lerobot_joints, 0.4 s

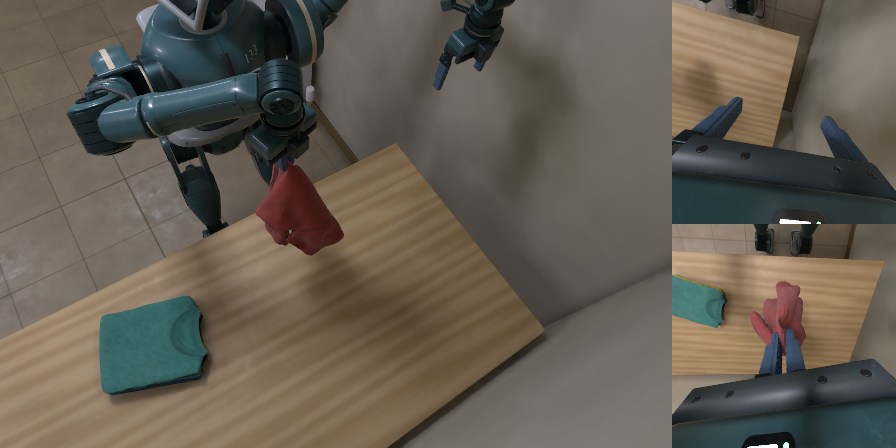R joints 129 11 -92 67 -52 108 -133, 429 -24 1299, -5 4 -100, -26 96 5, 7. L joints -6 133 13 85 132 -97 5, 389 443 1257, 0 0 -100, 0 100 0, 110. Torso joints 431. Base. Camera 846 -243 2010, -33 29 -90, 53 85 8
{"right_j1.pos": 129.0, "right_j2.pos": 11.3, "right_j3.pos": -92.4, "right_j4.pos": 67.3, "right_j5.pos": -51.6, "right_j6.pos": 108.2, "right_j7.pos": -133.1, "right_grip.pos": 7, "left_j1.pos": -6.2, "left_j2.pos": 132.6, "left_j3.pos": 13.1, "left_j4.pos": 84.8, "left_j5.pos": 132.1, "left_j6.pos": -96.8, "left_j7.pos": 5.1, "left_grip.pos": 100, "t1.pos": 430.5, "forward.pos": 0.0, "left.pos": 0.0, "turn_left.pos": 0.0}

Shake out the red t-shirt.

{"right_j1.pos": 129.5, "right_j2.pos": 13.6, "right_j3.pos": -90.0, "right_j4.pos": 71.0, "right_j5.pos": -56.1, "right_j6.pos": 107.0, "right_j7.pos": -143.1, "right_grip.pos": 7, "left_j1.pos": -6.2, "left_j2.pos": 132.6, "left_j3.pos": 13.1, "left_j4.pos": 84.9, "left_j5.pos": 132.1, "left_j6.pos": -96.9, "left_j7.pos": 5.1, "left_grip.pos": 100, "t1.pos": 430.6, "forward.pos": -0.2, "left.pos": -0.2, "turn_left.pos": 0.0}
